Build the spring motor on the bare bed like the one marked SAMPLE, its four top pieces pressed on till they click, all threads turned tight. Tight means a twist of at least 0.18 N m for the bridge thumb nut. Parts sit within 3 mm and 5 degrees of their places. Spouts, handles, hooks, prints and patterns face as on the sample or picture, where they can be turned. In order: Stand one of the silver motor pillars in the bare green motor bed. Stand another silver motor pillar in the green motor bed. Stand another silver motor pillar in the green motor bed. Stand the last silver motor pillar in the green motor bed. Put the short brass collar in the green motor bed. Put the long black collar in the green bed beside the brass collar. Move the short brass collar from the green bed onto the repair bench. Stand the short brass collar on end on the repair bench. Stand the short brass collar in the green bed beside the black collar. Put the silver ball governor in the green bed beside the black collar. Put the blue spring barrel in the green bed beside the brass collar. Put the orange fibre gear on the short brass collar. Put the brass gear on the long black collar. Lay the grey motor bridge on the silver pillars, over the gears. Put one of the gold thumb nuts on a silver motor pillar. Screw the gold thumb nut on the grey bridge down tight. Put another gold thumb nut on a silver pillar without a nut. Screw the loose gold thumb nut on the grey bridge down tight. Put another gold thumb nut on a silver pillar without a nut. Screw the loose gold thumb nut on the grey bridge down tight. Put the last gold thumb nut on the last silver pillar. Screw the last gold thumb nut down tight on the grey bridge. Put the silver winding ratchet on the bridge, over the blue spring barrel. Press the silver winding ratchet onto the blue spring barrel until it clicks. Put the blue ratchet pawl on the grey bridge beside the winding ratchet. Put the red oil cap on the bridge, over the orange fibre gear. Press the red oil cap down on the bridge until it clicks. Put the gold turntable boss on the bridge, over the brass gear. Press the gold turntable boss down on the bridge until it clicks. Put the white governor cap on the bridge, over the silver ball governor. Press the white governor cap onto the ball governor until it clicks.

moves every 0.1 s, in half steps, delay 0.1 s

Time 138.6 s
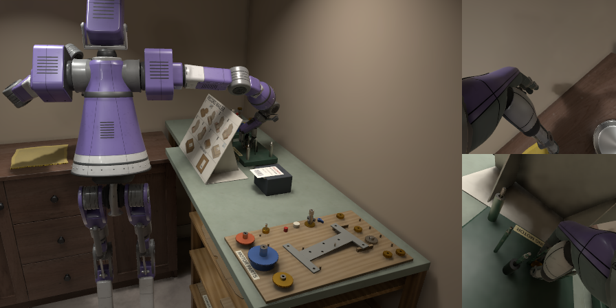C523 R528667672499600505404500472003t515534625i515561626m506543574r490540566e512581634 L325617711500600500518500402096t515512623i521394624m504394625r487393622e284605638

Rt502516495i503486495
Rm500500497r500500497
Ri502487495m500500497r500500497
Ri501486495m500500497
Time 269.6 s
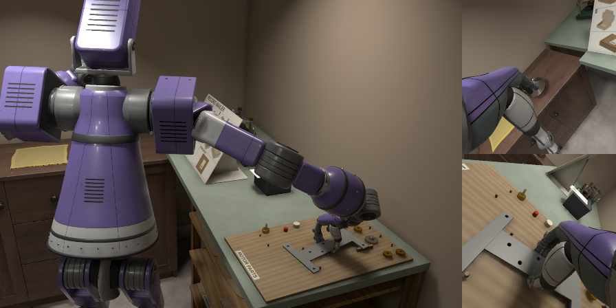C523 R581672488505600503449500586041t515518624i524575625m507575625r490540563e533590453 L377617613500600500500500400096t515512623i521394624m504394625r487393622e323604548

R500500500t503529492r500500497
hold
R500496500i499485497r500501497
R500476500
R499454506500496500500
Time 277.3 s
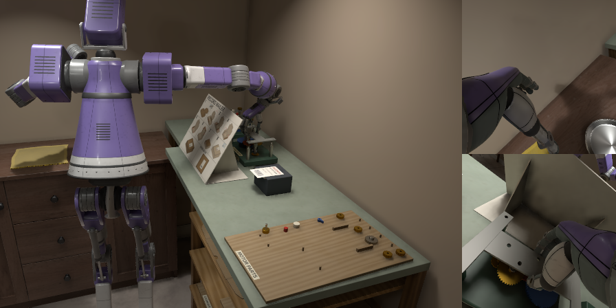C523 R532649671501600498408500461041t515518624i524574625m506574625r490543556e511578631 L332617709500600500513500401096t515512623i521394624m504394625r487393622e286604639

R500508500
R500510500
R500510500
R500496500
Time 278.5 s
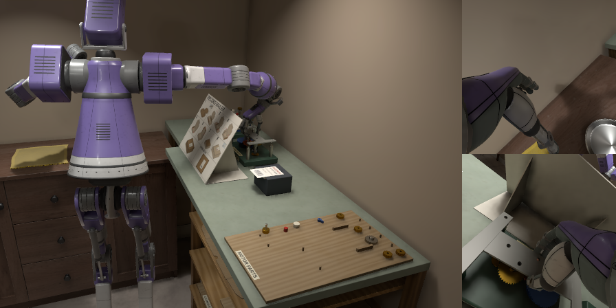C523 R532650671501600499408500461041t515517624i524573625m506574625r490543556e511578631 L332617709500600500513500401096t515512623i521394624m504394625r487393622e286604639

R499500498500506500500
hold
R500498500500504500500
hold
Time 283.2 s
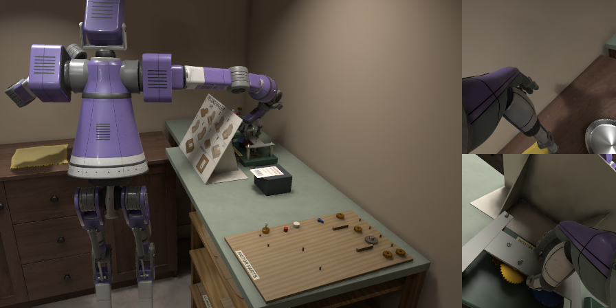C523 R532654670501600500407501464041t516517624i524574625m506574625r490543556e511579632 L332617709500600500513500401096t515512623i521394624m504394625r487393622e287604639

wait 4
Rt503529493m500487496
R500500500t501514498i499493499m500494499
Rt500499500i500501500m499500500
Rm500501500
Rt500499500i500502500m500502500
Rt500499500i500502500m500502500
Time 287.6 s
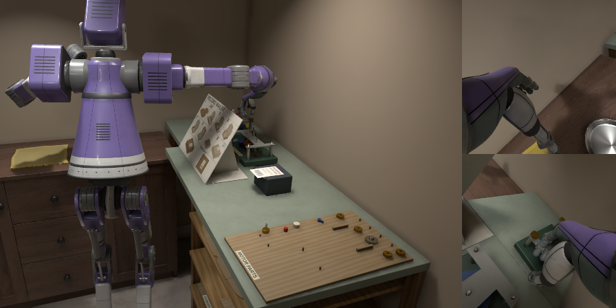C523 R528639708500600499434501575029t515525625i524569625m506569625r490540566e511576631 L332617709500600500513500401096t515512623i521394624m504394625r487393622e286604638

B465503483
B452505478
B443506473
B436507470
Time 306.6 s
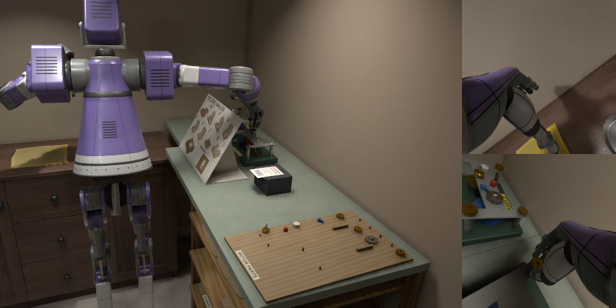C523 R536651698499600500558500582018t515531624i523565626m506564625r490543556e513574609 L315617705500600500526500404096t515512623i521394624m504394625r487393622e280604628

R500502500500602500500t500499500i500499500m500499500
R501502502499612498500t500501500i499500500m500499500
R499502503497616499500t500501500i499500500m500499500
R499502503497616499500m500500499
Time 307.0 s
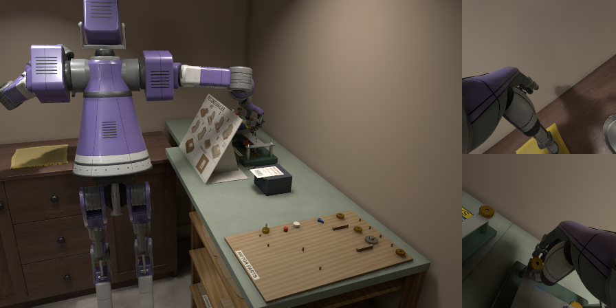C523 R536651698499600501597501524020t514529625i523565626m506564625r490543556e513576618 L315617705500600500526500404096t515512623i521394624m504394625r487393622e280604628

R499500506500616500500i500499500m500500499
R500500504500614500500t502503499m500501500
R500500504498616501500t503504499m500500501
R499500503498614501500
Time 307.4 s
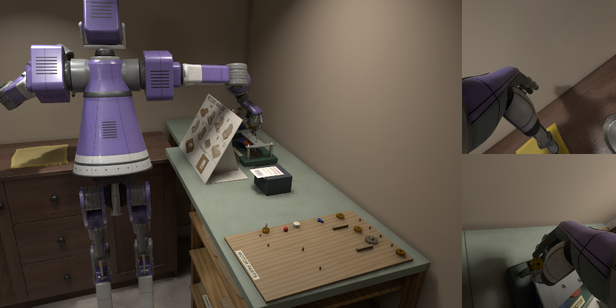C523 R536651698499600501584501446021t514528625i523565626m506565625r490543556e509576639 L315617705500600500526500404096t515512623i521394624m504394625r487393622e280604628

R498500501497602499500t503505499e456506593
R500500500497586499500t503501499i500502499m500502499
R501496502500554500500t503500499i500503499m500503499
Rt502499499i500503499m500503499
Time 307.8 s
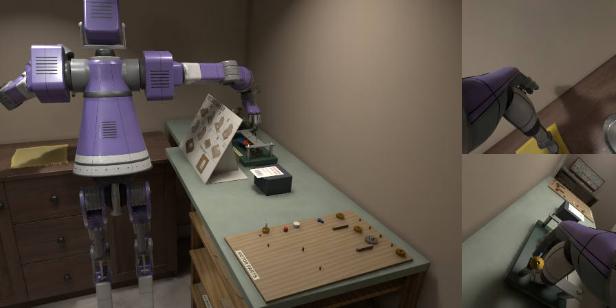C523 R536651699500600500531500405022t515529624i523566625m506566625r490543556e501578657 L315617705500600500526500404096t515512623i521394624m504394625r487393622e280604628

hold
R502500499500494500500t499498500m500500501
R500500500500470500500t499499501i500500501
R500500500500440500500m500499500
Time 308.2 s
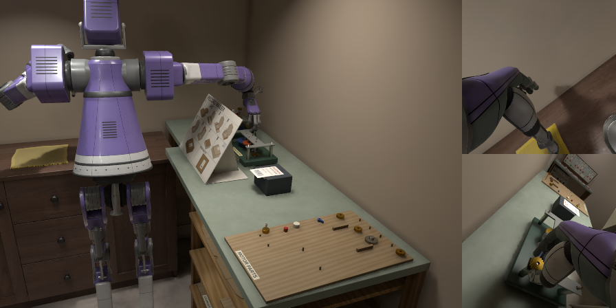C523 R536651699499600500529501404025t517528623i524569625m506568625r490543556e500578659 L315617705500600500526500404096t515512623i521394624m504394625r487393622e280604628

R500500500502414499500t499499501r500499504
R502500499502398499500i500499500r500498506
R499500498502392499500t499499500r500498508
R499500498500392500500
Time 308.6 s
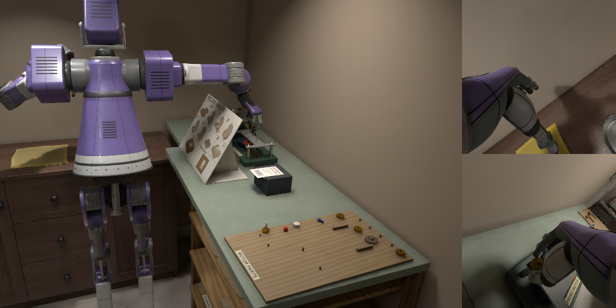C523 R536651699500600500574501433026t515527624i523569626m506567625r490542559e507577646 L315617705500600500526500404096t515512623i521394624m504394625r487393622e280604628

R499500498500392500500r500499504e527506399
R499500498500390500500
R499500498502390499500
R501500497502394499500r500500501
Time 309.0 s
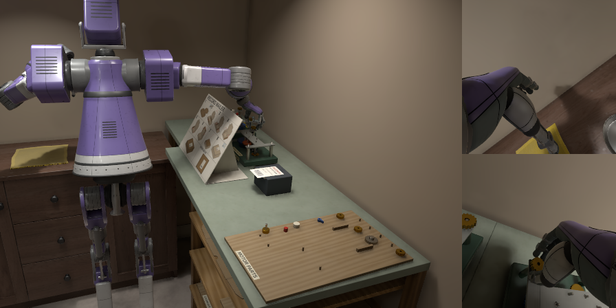C523 R536651698500600500599500513026t515526624i524568626m506567625r490540565e512577626 L315617705500600500526500404096t515512623i521394624m504394625r487393622e280604628

R502500499500402500500e501496425
R502500499501418502500t500503500i500496500m501498500
R502500499501448502500i500497500m501499500
R502500499503476501500t501508498i500495499m500497499r500500498
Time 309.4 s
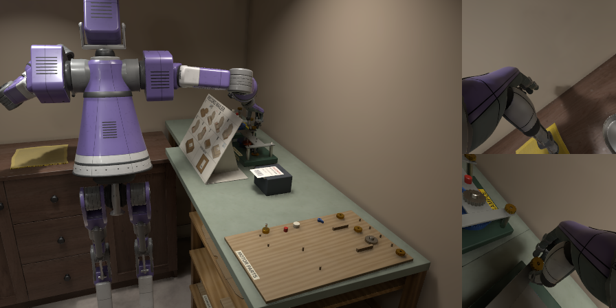C523 R536651698500600500571500570024t515527624i524567626m506567625r490540566e513576611 L315617705500600500526500404096t515512623i521394624m504394625r487393622e280604628

Rt501500500i500498499m499500500r500501500
Rt500506499i500495499m500497499r500500499
Rt501511497i499493498m500494498r500500498
Rt501514496i499492498r500500497
R500500500498506501500t501510497i499494498r500500497
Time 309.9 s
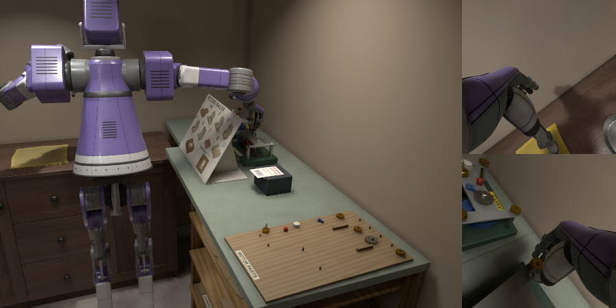C523 R536651698500600501567499574019t515530624i524564625m506565625r490540565e513576609 L315617705500600500526500404096t515512623i521394624m504394625r487393622e280604628

R500500500498534501500t500511497i499493498r500500497
R501502502498566501500r500500497
R499502503500590500500t501511497
R498502501499604498500t502512497r500501497e498510581
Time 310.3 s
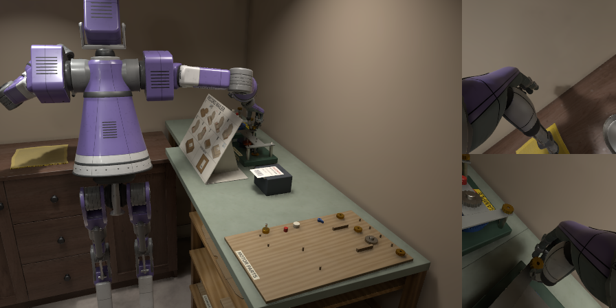C523 R536651698499600500582501557018t515531624i524564625m506564624r490540561e513576613 L315617705500600500526500404096t515512623i521394624m504394625r487393622e280604628

R500502500499608498500t503513496i498492498m500494498
R501502502497610499500t503515496m500493498r500501497
R500502500498610501500t503515495r500501498
R500502500498608501500m500494498
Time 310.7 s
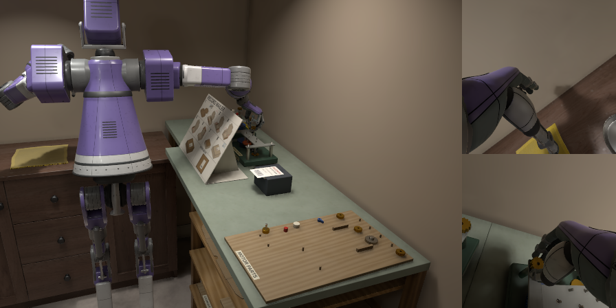C523 R536651698500600500599500486018t514530624i524563625m506564624r490541558e511577631 L315617705500600500526500404096t515512623i521394624m504394625r487393622e280604628

R500502500498608501500t502514496m500495498r500501499
R501502502497606499500t502513497i499493498r500501499
R500502500499598498500t502512497m500496499
R500502500500582500500t501509498i499495499m500497499
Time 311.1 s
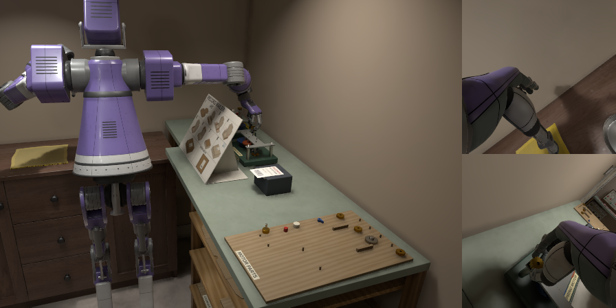C523 R536651699499600500562500422018t515530624i524564625m506564624r490543556e505577650 L315617705500600500526500404096t515512623i521394624m504394625r487393622e280604628

R500502500500552500500t500503499i499498500m500499500
R500502500500518500500t500499500i500501500m500501500
R500502500500474500500t500499500i500501500
R500502500500436500500t500498500i500502500m500502500
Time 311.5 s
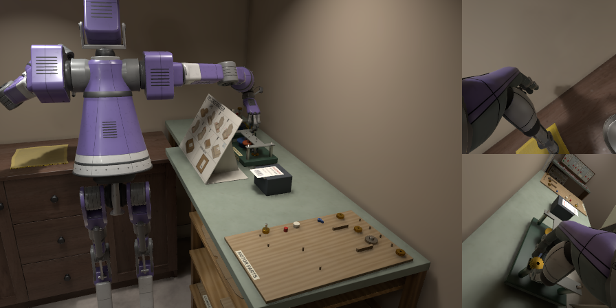C523 R536651699500600499527500404020t515529624i524565626m506565625r490543555e499579660 L315617705500600500526500404096t515512623i521394624m504394625r487393622e280604628

R502500499501410502500m500502500
R500500500501398502500
R500500500503392501500
R499500498502390499500i500501500m500499500r500499501e533504397 Le500502500
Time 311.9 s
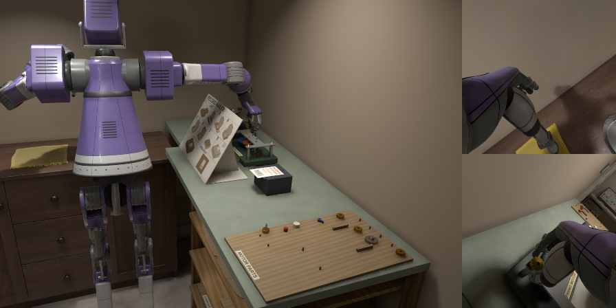C523 R536651698499600499574500432024t515527624i524566626m506567625r490543555e506577647 L315617705500600500526500404096t515512623i521394624m504394625r487393622e280604628

R499500498500392500500t500499500r500499503
R497502499501390502500m500500501r500498505
R501500497501392502500m500501500r500499505
R501498497501394502500e506500410
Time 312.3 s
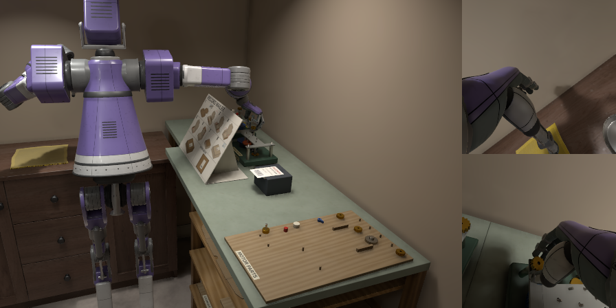C523 R535652698500600499600500504025t515527624i524567626m506566625r490542558e512578626 L315617705500600500526500404096t515512623i521394624m504394625r487393622e280604628

R502500499500402500500r500500503
R502500499503416501500t500502500i499496499r500499505
R502500499503446501500i499497499
R503498501503482501500t501508499i499495499m500497500r500500501
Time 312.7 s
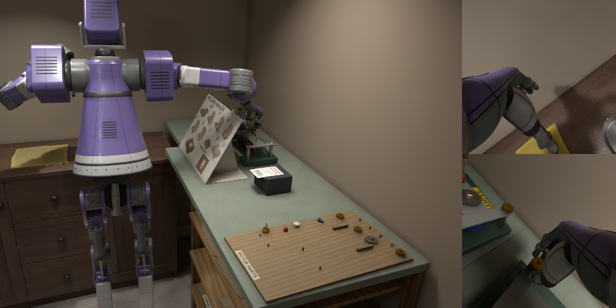C523 R535651698500600499575501566025t515527624i524567626m506567625r490541563e513577611 L315617705500600500526500404096t515512623i521394624m504394625r487393622e280604628

R503500501500528500500t501513496i499493498m500494498r500500497e500510512
R500500500498566501500i499493498
R501500502500592500500i499493498r500500497
R501500502500602500500t502512497i499492498m500495499r500500497
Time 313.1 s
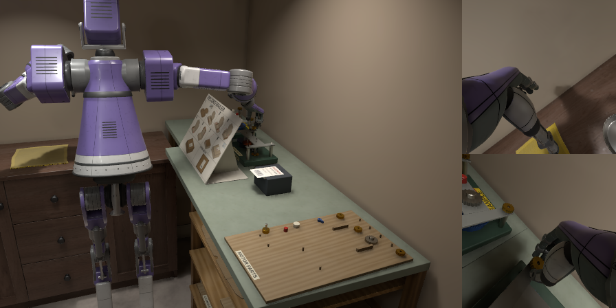C523 R535651698499600499582501557019t515530623i524565625m506565624r490540563e513577613 L315617705500600500526500404096t515512623i521394624m504394625r487393622e280604628

R501500502500608500500t502514496i499491498m500494498
R501500502499610498500t503515496r500500497
R501500502497608499500t503516496r500501497
R500500500498608501500
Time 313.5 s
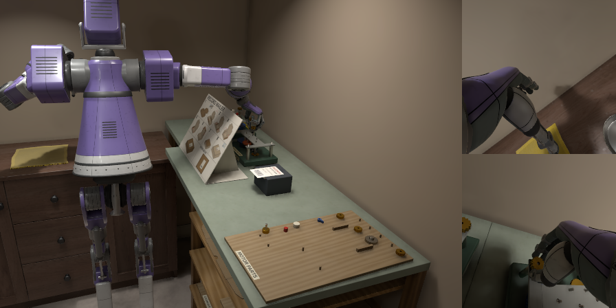C523 R536651698500600500599500486019t514530624i524563625m506564624r490540560e511577630 L315617705500600500526500404096t515512623i521394624m504394625r487393622e280604628

R500500500498608501500
R500500500499608498500r500501498e459498598
R501500502499596498500t503514496m499495499
R501500502500580500500t502510497i499494498m500497499r500501499
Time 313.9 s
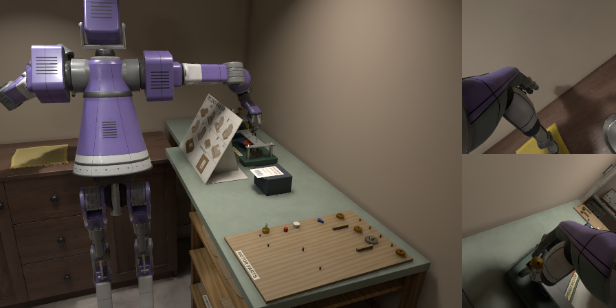C523 R536651699500600500562500421018t515530624i524564625m506564624r490542557e505577650 L315617705500600500526500404096t515512623i521394624m504394625r487393622e280604628

R500502500500552500500t501503499i499498499m500498499r500500501
R500500500500518500500t500499500i500501500m501500500r500499501
R500500500500474500500t500499500i500501500m500501500r500499501
R500500500500436500500t500498500i500502500m500502500
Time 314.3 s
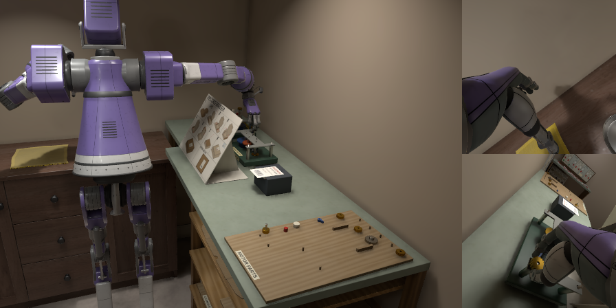C523 R536651699500600500527500404020t515529624i524565625m507565624r490542557e499578660 L315617705500600500526500404096t515512623i521394624m504394625r487393622e280604628

R501500497500410500500
R499500498500398500500
R500500500500392500500m500501500
R500500500501392502500t500499500i500501500m500499500r500500502e532506399
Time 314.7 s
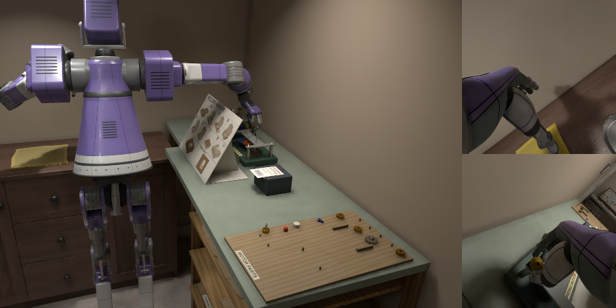C523 R536651698500600499574500433024t515527624i524566625m507567625r490541557e506577647 L315617705500600500526500404096t515512623i521394624m504394625r487393622e280604628

R499500498501392502500m500500501r500499505
R499500498501392502500r500499506e520512394
R499498498502392499500m500501500r500499505
R499502498503396501500i499500500r500500503
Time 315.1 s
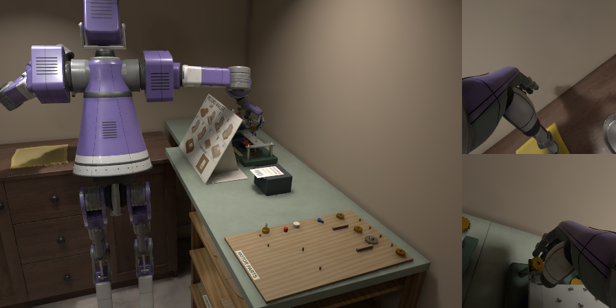C523 R536651698500600499600500504025t514526624i524567625m507567625r490540561e512578626 L315617705500600500526500404096t515512623i521394624m504394625r487393622e280604628

R502504496500402500500r500500502
R503498498501416502500t501502500i499497500m500497500r500500502e498496443
R502498499500448500500i500499500m500499500
R502500499500476500500t501507499i500497499m500497499r500500499
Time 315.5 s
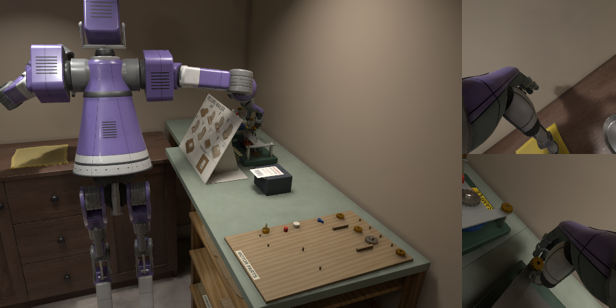C523 R536651698500600499575501566025t515527624i524567625m507567625r490540565e513577611 L315617705500600500526500404096t515512623i521394624m504394625r487393622e280604628

Rt501512497i499494498m500495498r500500497
R500502500501500502500t501514496i499493498m499493498
Rr500500497
Rt501514496i499493498m499493497r500500497
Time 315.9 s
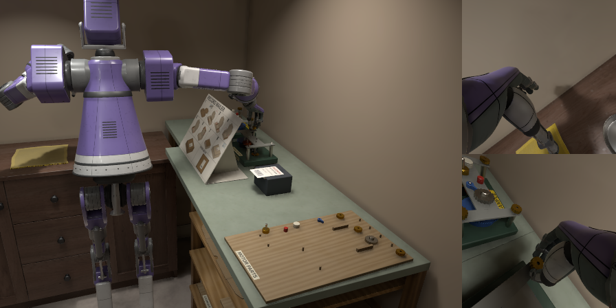C523 R536651698500600500567500574019t515531623i523565625m506565625r490540563e513577609 L315617705500600500526500404096t515512623i521394624m504394625r487393622e280604628

R502500499500506500500
R500500500500534500500m500493498r500500497
R500500500500566500500
R501500502500592500500r500501497
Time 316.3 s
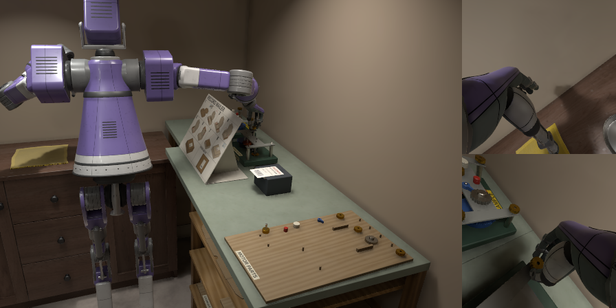C523 R536651698499600500573500568018t515531624i523564625m506565624r490540560e513577610 L315617705500600500526500404096t515512623i521394624m504394625r487393622e280604628

R501500502500602500500
R501500502499608498500
R501500502499610498500r500501499
R500500500498610501500
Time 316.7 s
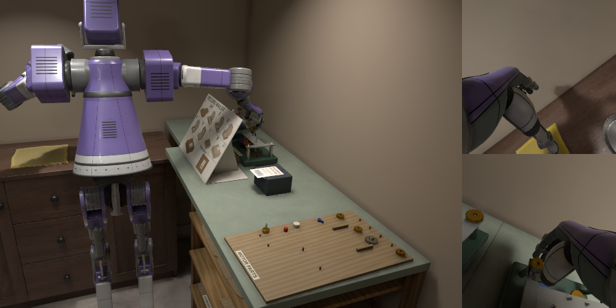C523 R536651698500600500600500506018t515531624i523564624m506565625r490541557e512577625 L315617705500600500526500404096t515512623i521394624m504394625r487393622e280604628

R500500500498610501500
R502500499498606501500i499494499r500501499
R502500499499604498500e461496597
R500500500499598498500
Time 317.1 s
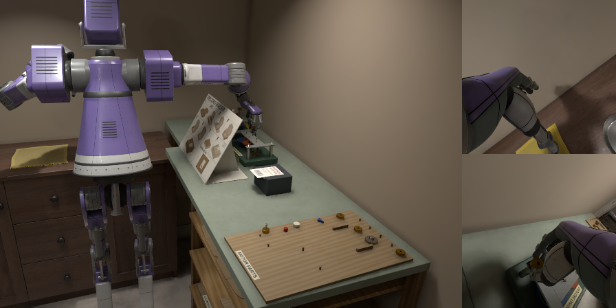C523 R536651699499600500576501435018t515531624i523564625m506565625r490542556e507577645 L315617705500600500526500404096t515512623i521394624m504394625r487393622e280604628

R501500502500584500500t500511497i499495499m500495498
R500502500500552500500t500504499i500498499m500498499
R500500500500516500500t500499500i500501500m500501500
R500500500500474500500t500499500m500501500
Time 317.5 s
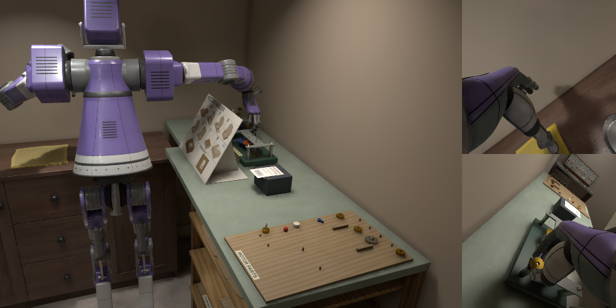C523 R536651699500600500531500405019t515530624i523564625m506565625r490543556e499578660 L315617705500600500526500404096t515512623i521394624m504394625r487393622e280604628

R500500500500438500500t500498500i500502500m500502500
R499500498500412500500t500499500m500501500
R501500497500398500500
R501500497503394501500
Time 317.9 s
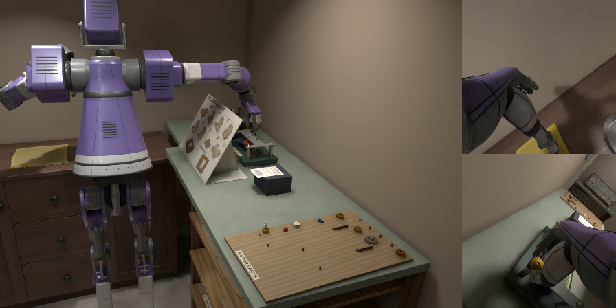C523 R536651699500600499561499421024t515528624i524566625m506567625r490543556e504576651 L315617705500600500526500404096t515512623i521394624m504394625r487393622e280604628

R499500498501390502500i500499500
R499500498500390500500e528514396
R499500498500392500500
R499502498501390502500
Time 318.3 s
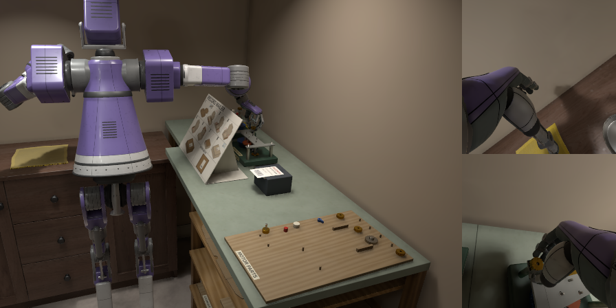C523 R536651698500600499599500484024t515527624i524566625m506567625r490543556e511578631 L315617705500600500526500404096t515512623i521394624m504394625r487393622e280604628

R502500499501392502500
R502500499502402499500e500504423
R502500499502418499500t500501500i500498500m501498500r500497511
R502500499501446502500t500502500i500499500m500499500r500497510
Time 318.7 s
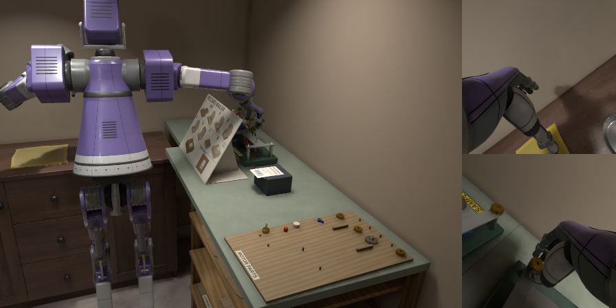C523 R536651698500600499584500555024t515528624i524566625m506567625r490543556e513578613 L315617705500600500526500404096t515512623i521394624m504394625r487393622e280604628

R502500499501482502500t501509498i499496499m500496499r500499506
R500502500501528502500t501515496i499493498m500494498r500501498
R498502501501566502500t501512497m500495498r500500497
R499500503500592500500t501512497i499492498m500495498r500500497
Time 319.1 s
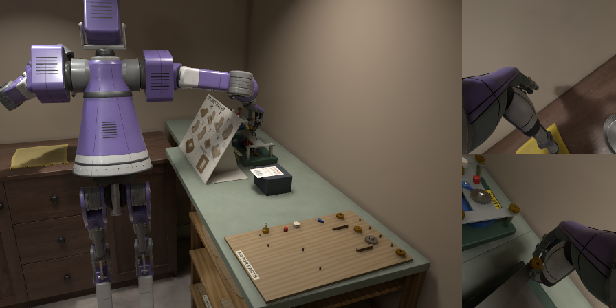C523 R536651698500600500573500568019t515531624i524566625m506564625r490541564e513578610 L315617705500600500526500404096t515512623i521394624m504394625r487393622e280604628

R501500502500604500500t503513497i499491498m500494498r500500497
R501500502500610500500t503514496
R501500502499610498500t504515496m500493498r500501497
R501500502497610499500r500501497
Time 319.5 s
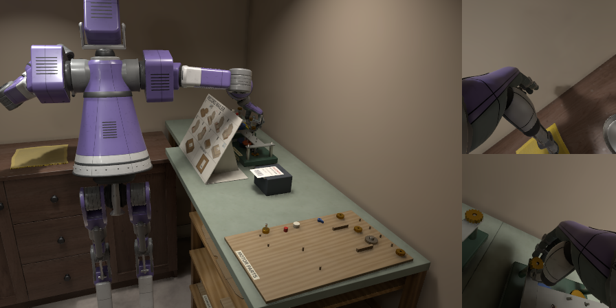C523 R536651698499600501599501516018t514531624i524564625m506564624r490541560e512578624 L315617705500600500526500404096t515512623i521394624m504394625r487393622e280604628

R501502502497610499500
R501502502498610501500t504513496i499493498m499495498r500501498
R501500502500610500500t504511497i499495499m499496499e458494601
R501500502500598500500t504510498m500497499r500501499
